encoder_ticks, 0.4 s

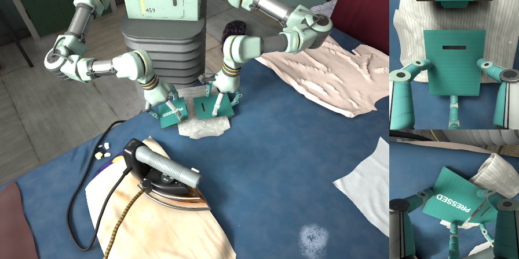R joints 68 16 -74 105 -133 103 127, 415 60 34, -9 34 -94, -25 90 35, 96, tips 0 -55 147, 49 28 147, -49 28 147. L joints 68 62 -76 133 -131 97 -95, 368 232 32, 7 -20 -98, -71 -70 9, 96, tips 0 57 147, 47 -29 146, -49 -28 147. Torso joints 320. Base. Camera 1056 206 780, -60 -6 -80, -8 100 -1
2824,2227,1205,3245,532,3216,3498,96,0,-55,147,49,28,147,-49,28,147,2819,2757,1186,3565,562,3154,968,96,0,57,147,47,-29,146,-49,-28,147,320,0,0,2048

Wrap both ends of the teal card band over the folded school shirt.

2827,2221,1199,3240,528,3219,3501,98,0,-57,147,49,28,147,-49,28,147,2820,2749,1181,3556,565,3160,964,98,0,57,147,50,-28,147,-49,-28,147,319,0,0,2048
